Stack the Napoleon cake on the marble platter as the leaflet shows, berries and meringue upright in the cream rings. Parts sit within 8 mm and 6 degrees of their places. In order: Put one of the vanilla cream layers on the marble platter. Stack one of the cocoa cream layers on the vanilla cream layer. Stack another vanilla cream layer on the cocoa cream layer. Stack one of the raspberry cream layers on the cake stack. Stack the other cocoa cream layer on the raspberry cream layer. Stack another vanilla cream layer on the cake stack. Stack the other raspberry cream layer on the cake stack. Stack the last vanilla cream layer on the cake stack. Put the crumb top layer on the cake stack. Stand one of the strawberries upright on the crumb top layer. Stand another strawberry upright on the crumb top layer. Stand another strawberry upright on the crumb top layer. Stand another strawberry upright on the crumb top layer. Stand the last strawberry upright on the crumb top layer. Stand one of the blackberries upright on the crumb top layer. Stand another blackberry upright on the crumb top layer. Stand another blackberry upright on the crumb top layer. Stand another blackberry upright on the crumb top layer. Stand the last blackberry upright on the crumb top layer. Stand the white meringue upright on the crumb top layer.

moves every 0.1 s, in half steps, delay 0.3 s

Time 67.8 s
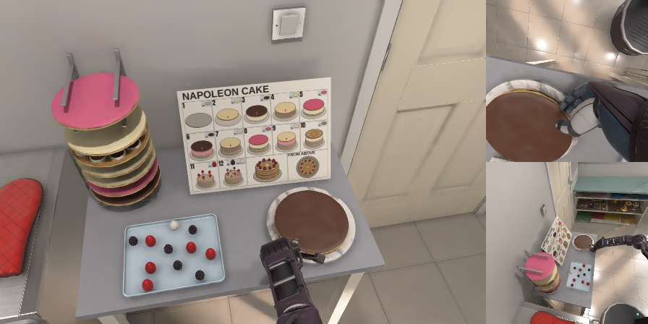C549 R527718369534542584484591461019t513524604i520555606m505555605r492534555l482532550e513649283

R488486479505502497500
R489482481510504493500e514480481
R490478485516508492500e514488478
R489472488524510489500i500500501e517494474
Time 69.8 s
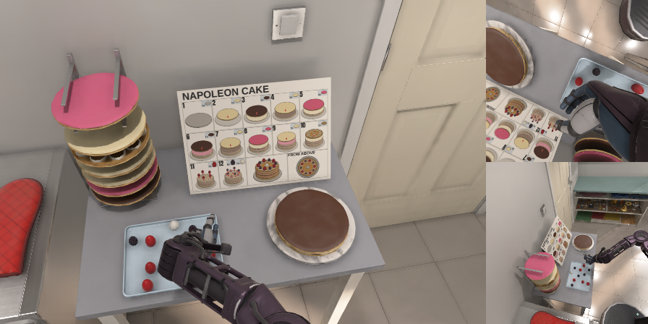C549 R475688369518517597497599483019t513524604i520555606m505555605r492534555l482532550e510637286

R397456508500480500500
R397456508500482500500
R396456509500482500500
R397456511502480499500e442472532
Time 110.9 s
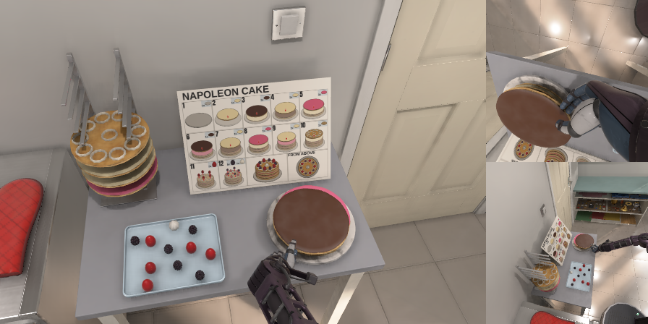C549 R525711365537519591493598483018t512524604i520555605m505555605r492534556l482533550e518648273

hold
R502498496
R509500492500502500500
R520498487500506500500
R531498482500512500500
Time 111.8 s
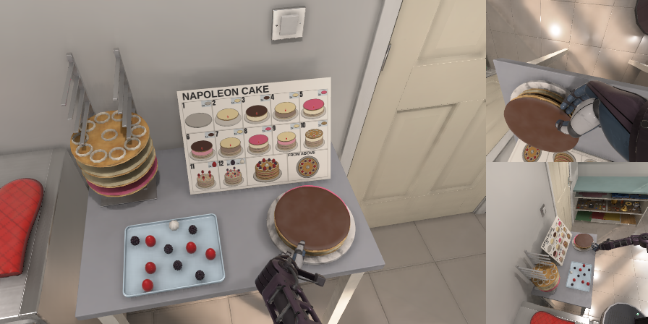C549 R531711363542519589492598483018t512524604i519555605m505555605r492534556l482533550e519648272

R504498514
hold
R497496495m500499501
R492490484
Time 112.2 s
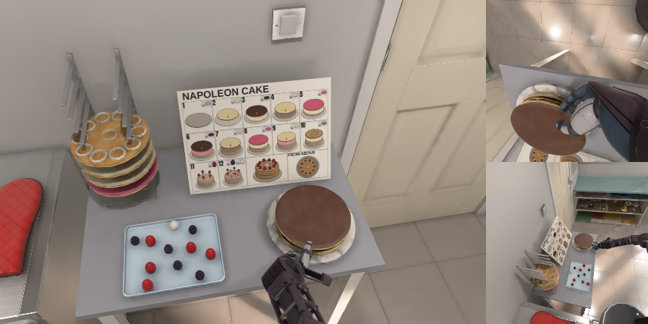C549 R534711365544519588491598483018t512524604i519555605m505555605r492534556l482533550e518648273

R489474476502502499500
R485454474503502498500
R472448480m500501499
R453460491502496499500
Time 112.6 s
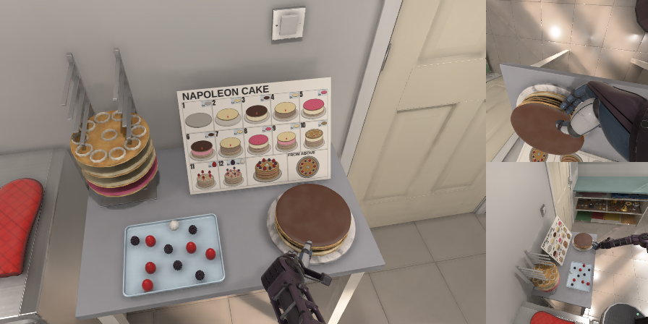C549 R534710363544519587491598483018t512524604i519555605m505555606r492534556l482533550e519648272

R427474503500490500500t500499501
R407480512500484500500e491488518
R392482514500482500500e486486529
R386484513500480500500e483490536
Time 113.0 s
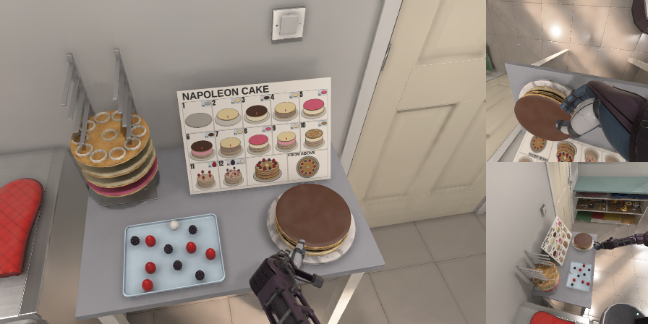C549 R527701360544517588492598484018t512524604i519555605m505555605r492534556l482533550e521646267

R386484513500480500500e479492538
R386484513500480500500e476492543
R388484512500480500500e471490546
R386484513500480500500
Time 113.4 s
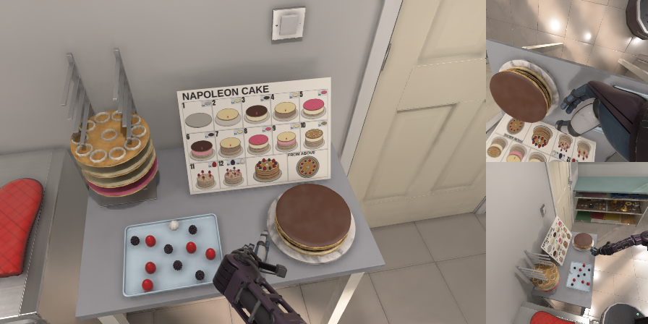C549 R505698363532517593494598483020t512523605i519555605m505556605r492534556l482533550e519643272

R386484513500482500500
R386484513500480500500
R388484512500480500500
R386484513500480500500
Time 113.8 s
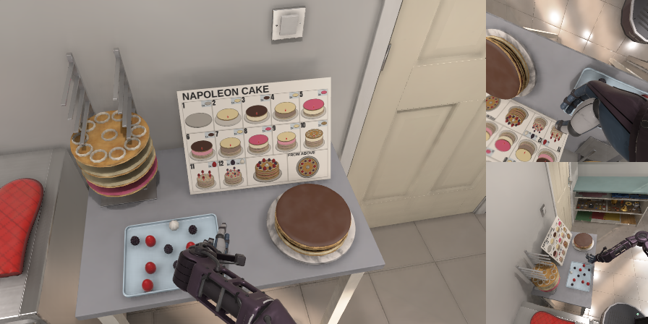C549 R481695367519517597497598483020t512523605i519555605m505556605r492534556l482533550e513641282

R386484513500480500500
R389484514502480499500
R387482515502480499500
R387484515500480500500e433488544
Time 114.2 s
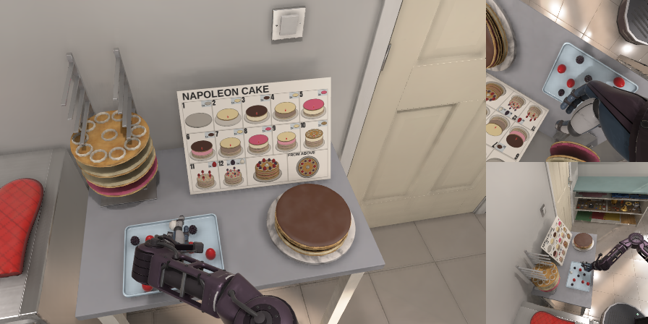C549 R455691370504518598500598482020t512523605i519555605m505556605r492534556l482533550e501639296

R390484526501482502500e425486543
R395486541503484501500e423494539
R415488559503486501500e422502535
R438492573504490502500
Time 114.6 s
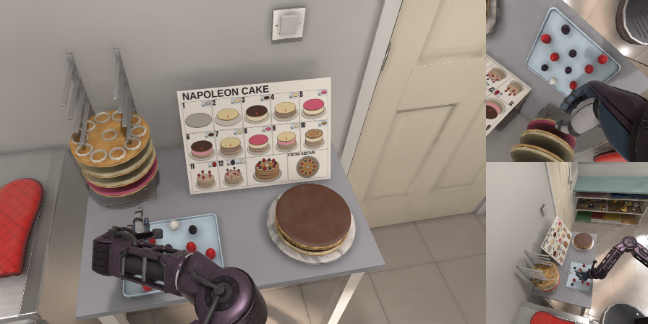C549 R434688374492517598502598483020t512523605i519555605m505556605r492534556l482533550e491638303

R463496570506496501500
R481498551
R492498527
hold
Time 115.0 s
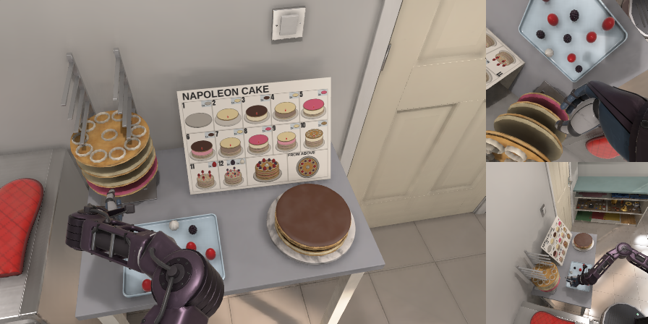C549 R418687389484515598502599485020t512523605i519555605m505556605r492534556l482533550e472639311

R501498502
hold
hold
R497498507
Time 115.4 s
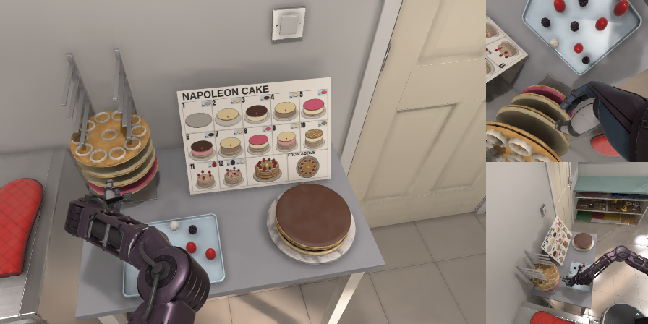C549 R417686392484514598502599486020t512523605i519555605m505556605r492534556l482533550e469639312

R496498515
R492498527
R492500534
R492500534
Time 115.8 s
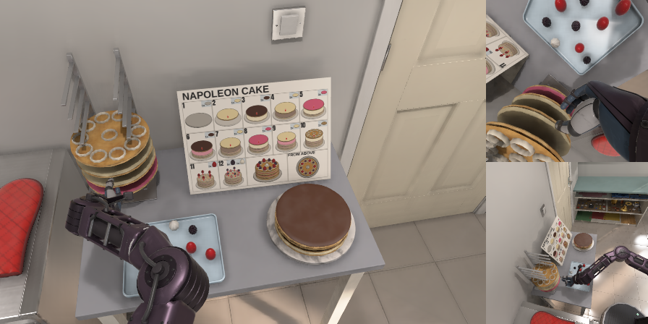C549 R417686394484514598502599486020t512523605i519555605m505556605r492534556l482533550e469640312

R492498532
R493498526
R494498521
R495498511
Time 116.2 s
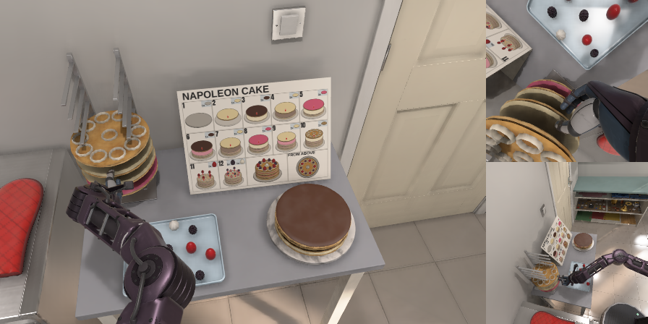C549 R415687401484514598502599486020t512523605i519555605m505556605r492534556l482533550e464642314

R497498502
hold
Rt500506499i501495500m500496500
hold
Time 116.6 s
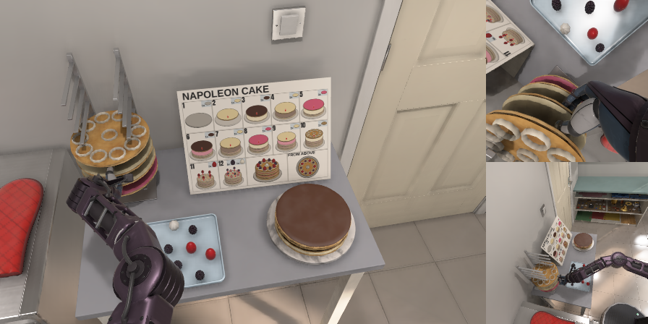C549 R415686405484514598502599486019t512523605i519555605m505556605r492534556l482533550e459643314

Rt500506500i500495500m500496500
Ri500495500m500496500
Rt500503500i500495500m500496500
Rt500499500i500500499m500495500
Rt501505499i499497499m500499500
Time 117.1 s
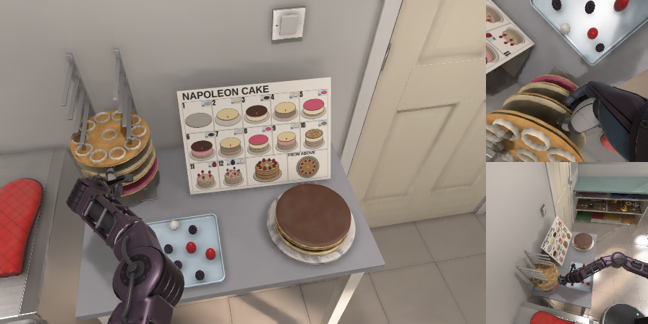C549 R415686405484514598502599486010t512529604i520551605m505552605r492534556l482533550e459643314

Rt501510497i499495498m500498498r500500498l501500498
R499498496t501513496i499494498m500497498
R501498487503498501500t501510497m500496498r500500497l501500498
R502498474506498501500t501510497i498493498m500495498l500500498
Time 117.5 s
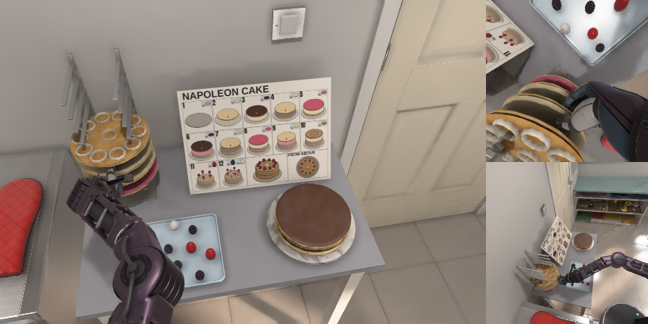C549 R415686405484514598502599486007t513530605i520549606m505549606r492534556l482533550e459643314

R506496458508500502500r500500498
R510490443511500502500r500500498l500500498
R511478430516500502500r500500498
R512466425519500504500
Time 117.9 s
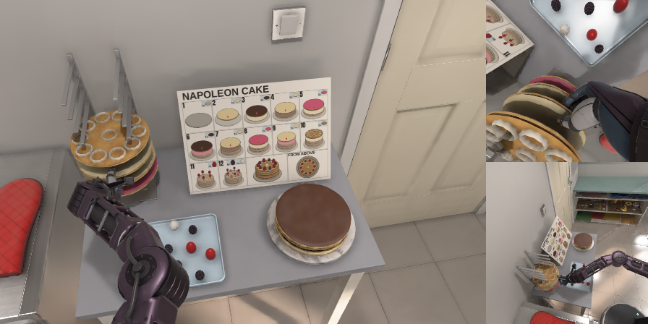C549 R415686402483512598502599488005t513532604i520549605m505549605r492533553l482533548e462643314

R511458423522500504500r500500498l500501498
R512458420521500503500
R512466413516500502500
R516474405511500502500i499495498m500498499r500501499l500501498e545486477
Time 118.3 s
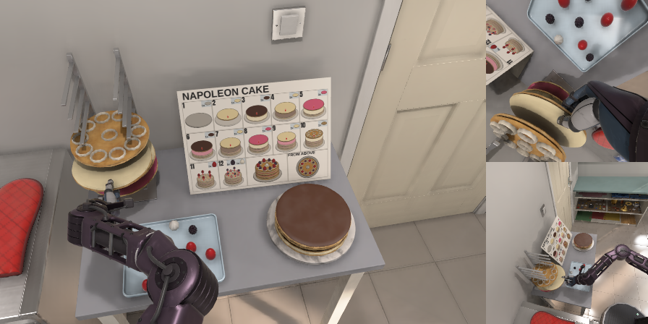C549 R418681387483500599500600500005t512531605i520548606m505548605r492533550l482533546e478639310

R523484401507502500500
R532490404504504499500
R552502430502510499500t501512496m499496499r500501499
R573510461500516500500
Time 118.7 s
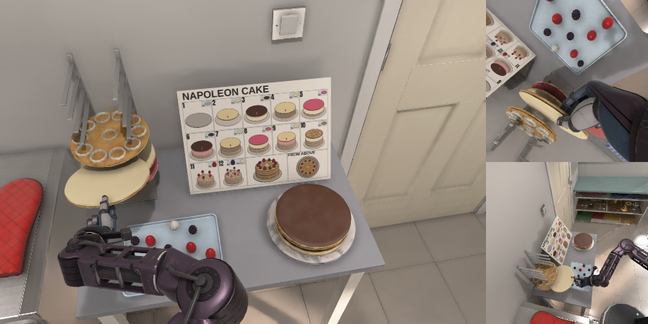C549 R421675372483491598498600509006t512530605i520548605m505548604r492534549l482534544e485638306

R590518488500522500500
R602522504500524500500
R606522511502526499500r499501499
R609522512502526499500
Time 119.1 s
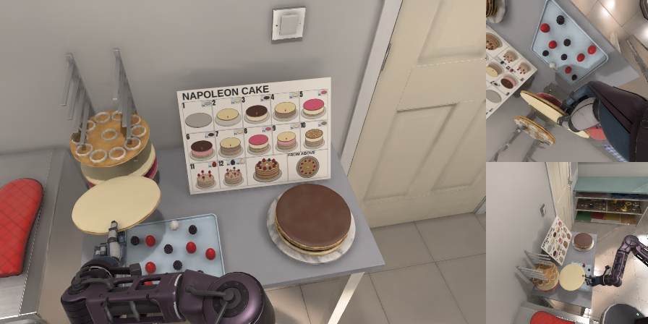C549 R431675357489490599499599510006t512530605i520548605m505549605r492535548l482535543e495638300

R609522512502526499500
R609524512500526500500
R606522511500526500500e536508457
R608522510502526499500e529506461
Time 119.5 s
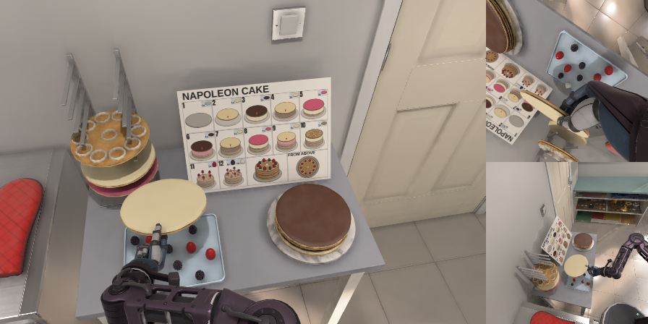C549 R454680359506490599501599510006t512530605i520548605m505549605r491536547l482535542e506641291

R609522512502524499500
R609522512502524499500
R609522512502522499500
R606522511503518501500
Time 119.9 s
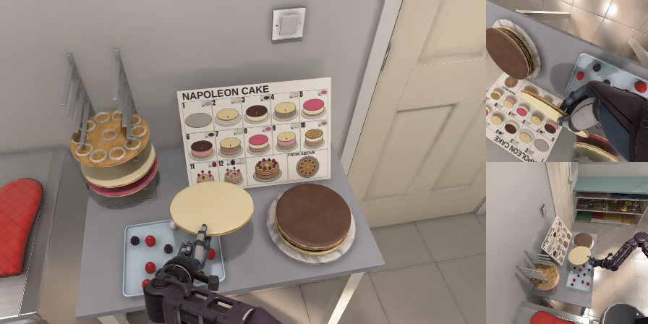C549 R477685361524490597503600510006t512530605i520548605m505549605r491536547l482535542e513644282

R608522510500514500500
R608522510500512500500
R603520511502510499500e509504482
R588518509502508499500
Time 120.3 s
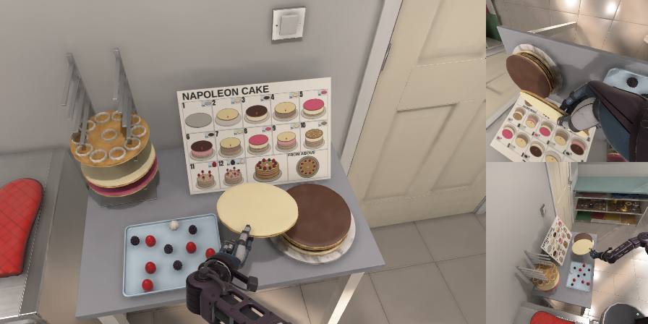C549 R501691363539489592504599510006t512530605i520548605m505549605r491536547l482535542e518646275

R564510506502506499500
R540506502500504500500
R516500502
hold
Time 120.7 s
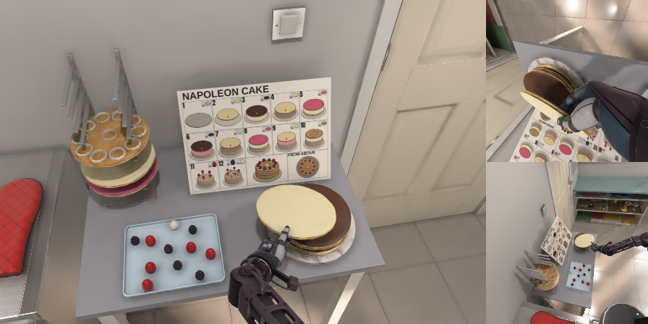C549 R524696366546489588505599509006t512530605i520548605m505549605r491536547l482535542e520648270

hold
hold
hold
Ri500495499
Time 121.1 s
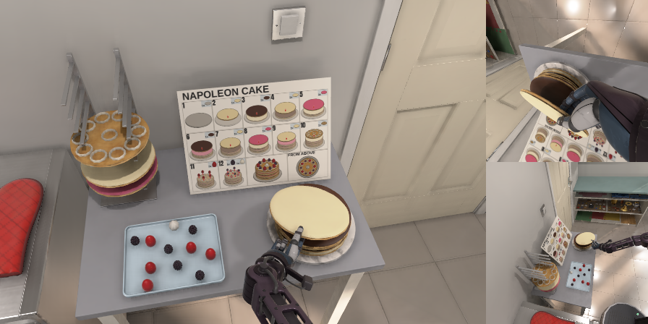C549 R528696366547490588505599509006t512530605i520548605m505549605r491536547l482535542e520648270

hold
hold
R498496497
hold
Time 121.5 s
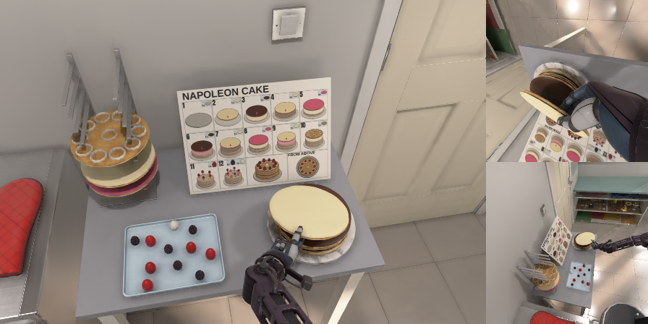C549 R528696366547490588505599509006t512530605i520548605m505550605r491536547l482535542e520648270

hold
R497496499
R497498499502502499500
R497504499502506499500
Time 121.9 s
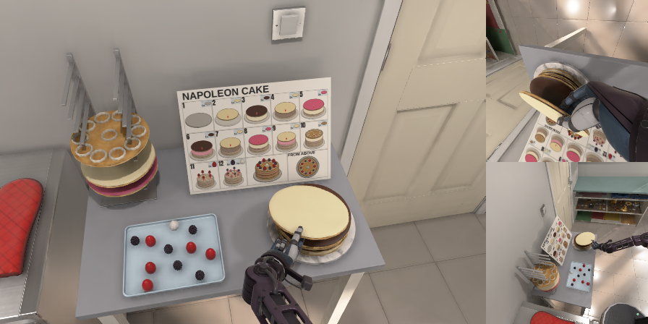C549 R528696366547490588505599509006t512530605i521548606m505550605r491536547l482535542e520648270

R497510499502508499500
R497514499498510501500
R497520499493508504500
R497526499487504509500
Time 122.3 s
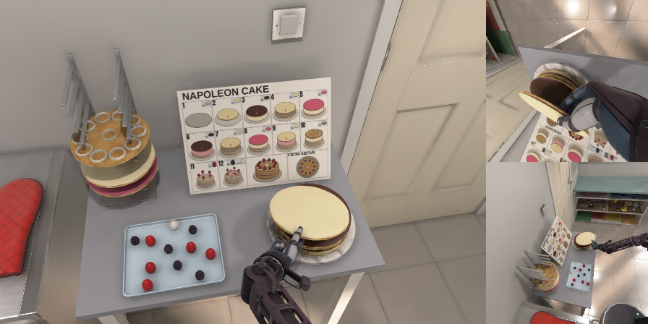C549 R528697366549490587505599509006t512530605i521548606m505550605r491536547l482535542e520648271

R497532499482502512500
R499534498480500513500
R497534499481500511500
R500530500482500509500
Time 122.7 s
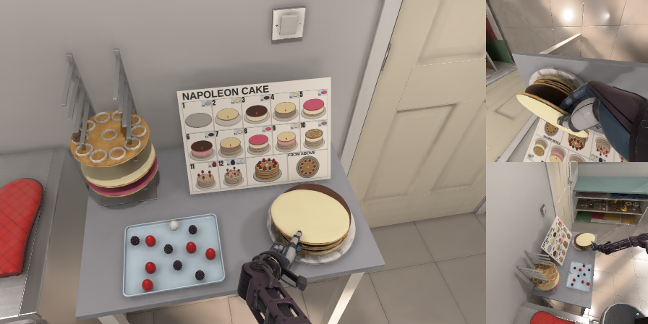C549 R528702366553498585501600502005t512531605i521548606m505549605r491536547l482535542e518649274

R498526501485500510500
R499518498490500507500
R499510498493500504500t500505499i499496499m500497499
Rt500499500i500499500m500499500
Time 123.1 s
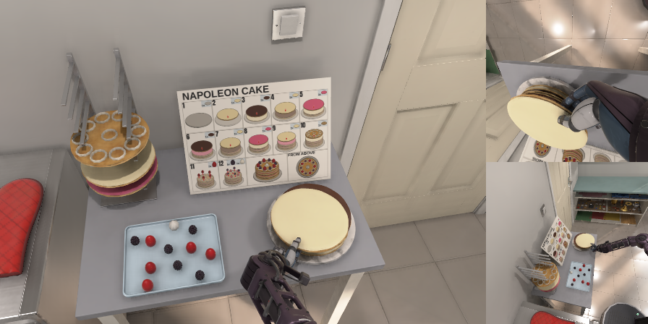C549 R528710366553513584493599489004t512532604i521549606m505550605r491536547l482535542e516649277

Rt500497500i500502500m500502500
Rt500495500i500503499m500504499
Rt500493500i500506499m500506499r500500501l500500501
Ri499505499r501497503l500498504
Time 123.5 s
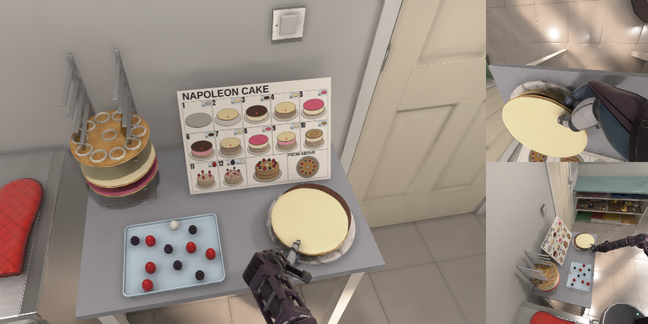C549 R528712366552518583490598485007t512531604i521551607m505551606r491536547l482535542e515649279

Ri499502500m500501500r500499505l500499503
Rr500499503l501499505
R496500493m500498500r500500502
R490500485i500499500r500500502l501499503
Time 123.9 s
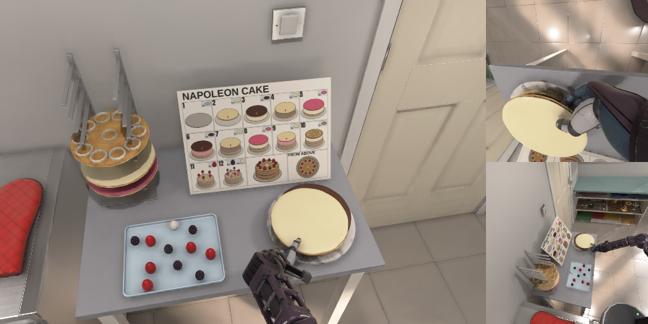C549 R528712366552518583490598485019t512525604i521556605m505557605r492534549l481534545e515649279

R486498476500498500500
R484494472500496500500r500500502l500500501
R486490478500492500500r500500502l500500501
R488484486500484500500
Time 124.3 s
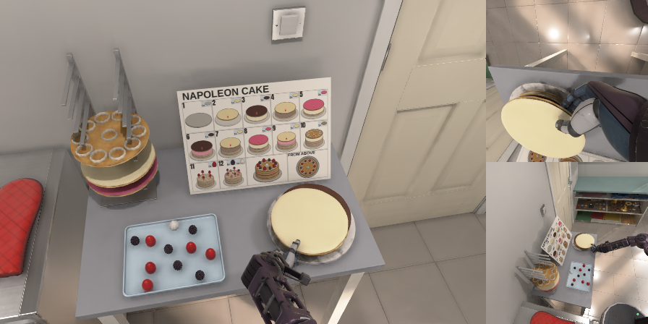C549 R526713364552519584490598485018t512524604i520555606m505555605r492534553l482533549e517649277

R490482492499480498500r500500501
R491482494500480500500r500500501
R495488503500486500500e506486494
R504492517500492500500
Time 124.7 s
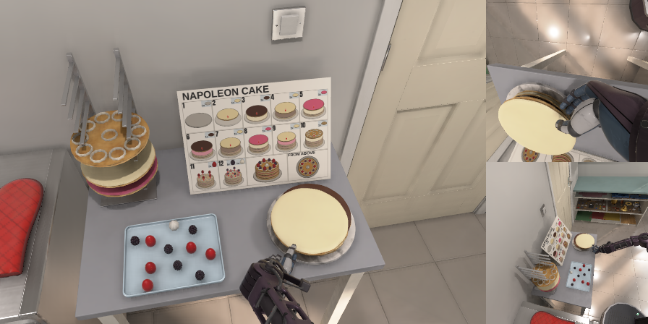C549 R524710361543519588492598483018t512524604i520555606m505555605r492534555l482533550e519647272

R509496525
R511498524
R508498516
R504498507
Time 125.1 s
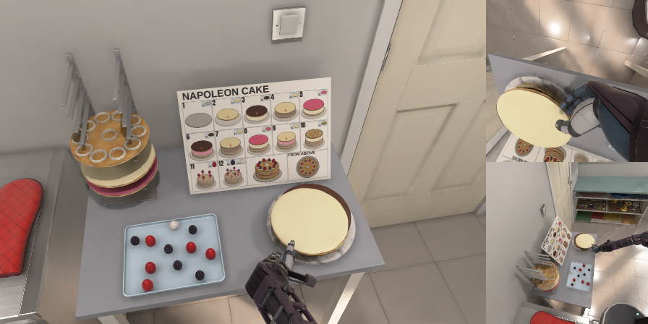C549 R524708363537519591493598483018t512524604i520555606m505555605r492534555l482533550e519645272

Ri500500499
R497498499
hold
hold
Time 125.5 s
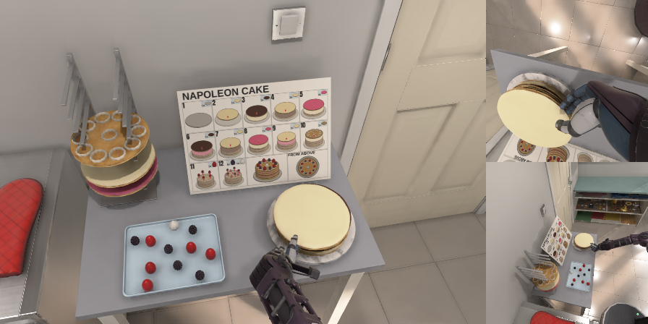C549 R526708366537519591493598483018t512524604i520555605m505555605r492534555l482533550e518645274

hold
R499502498i500500501
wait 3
R501498504
R503498508
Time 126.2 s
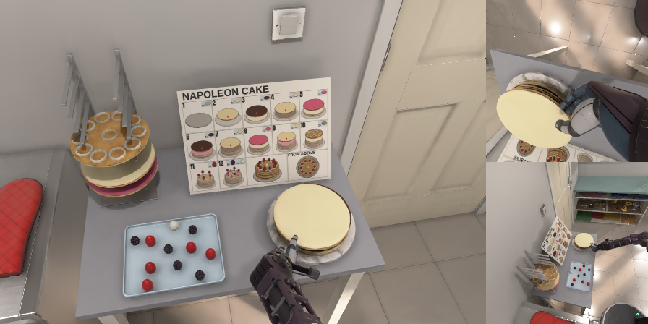C549 R526709366537519591493598483018t512524604i520555606m505555605r492534555l482533550e518645274

R504498509
R504498509
R502498506i500500499
hold
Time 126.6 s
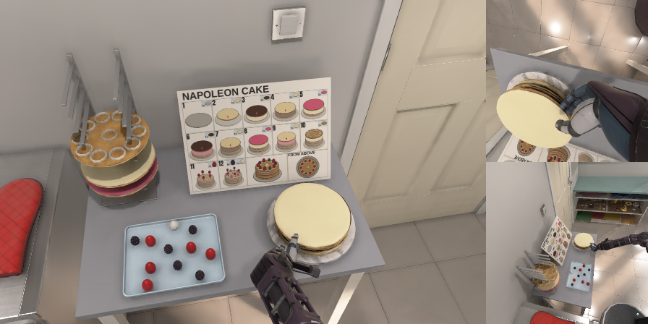C549 R526709367537519591493598483018t512524604i520555606m505555605r492534555l482533550e518645275

R493492490
R489486481502502499500
R486472476502508499500
R484460479502512499500
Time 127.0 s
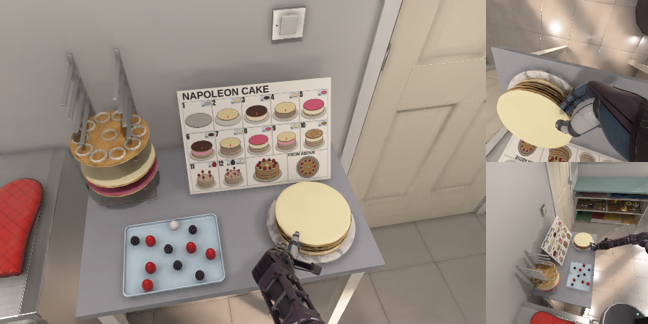C549 R527709368537519591493598482018t512524604i520555605m505555605r492534555l482533550e517645276

R477458487502512499500
R467466493t500499500m500501500
R444480499502498499500
R424490505502490499500
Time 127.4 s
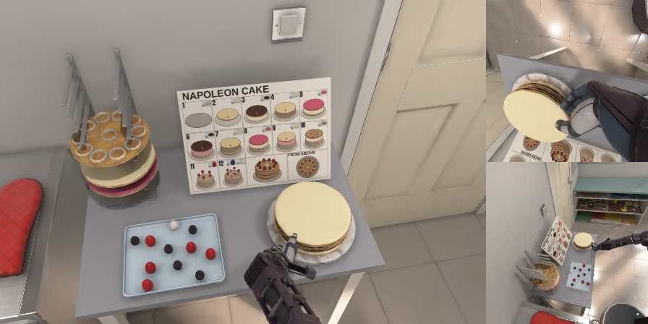C549 R524703364542518589492598484018t512524604i520555605m505555605r492534555l482533550e519644273

R405498508500484500500
R393500509500480500500
R387500511500478500500e477496537
R385498512500478500500e469490544
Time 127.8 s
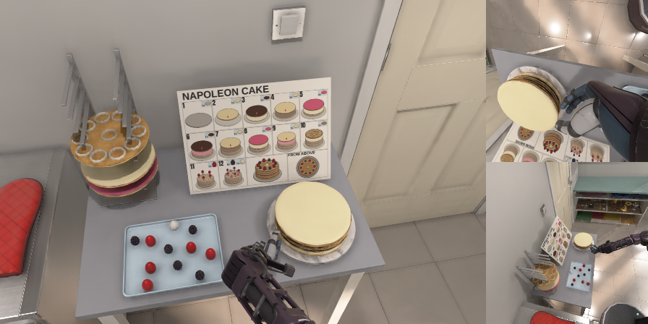C549 R512699364540517590493599485019t512523604i520555605m505556605r492534555l482533550e518642274

R387498511500480500500
R387500511500480500500
R389500509500478500500
R385500512500478500500
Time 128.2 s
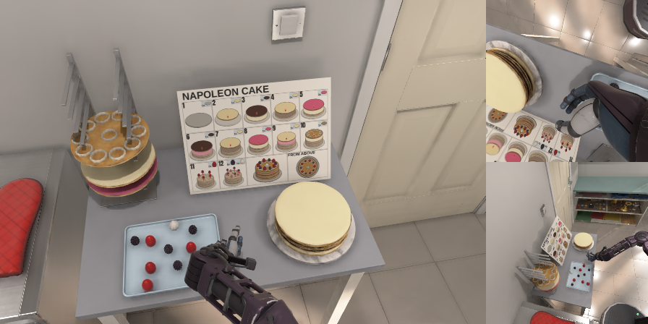C549 R486699368525517595496599483019t512523604i520555605m505556605r492534555l482533550e511641285

R387500511500478500500
R387500511500478500500
R389498509500478500500
R387498511500478500500
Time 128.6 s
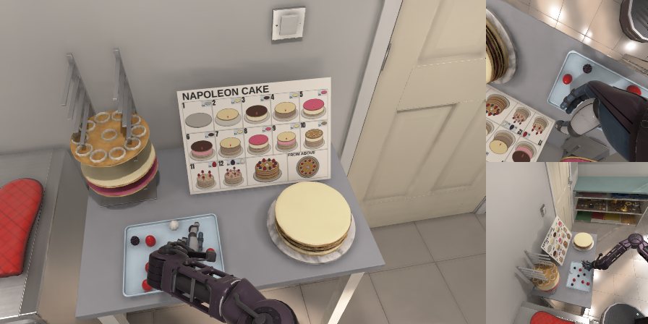C549 R465699370512517598498599483019t512523604i520555605m505556605r492534555l482533550e505642292

R388500512500480500500e432496543
R389502517500480500500e427498542
R398510534503482501500
R410518553503484501500
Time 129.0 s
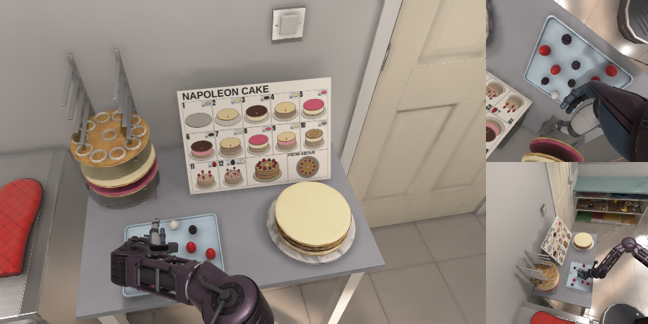C549 R442699373497517598501598483019t512523604i520555605m505556605r492534555l482533550e493642302

R433528566503488501500
R454528572506494501500
R476522557
R488514537503498501500
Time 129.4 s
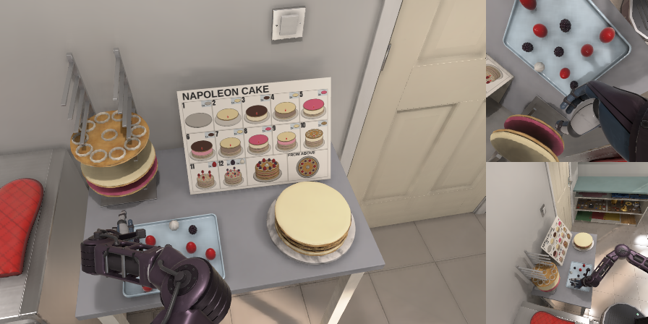C549 R421702382485516598503599484019t512523604i520555605m505556605r492534555l482533550e477644310

R498506516
hold
hold
hold
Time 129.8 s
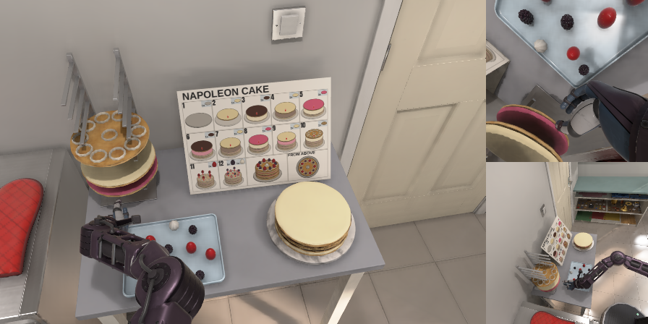C549 R417707392483514598503599486019t512523604i520555605m505556605r492534555l482533550e466650313

hold
R497500507
R495500518
R493498529
R491498533
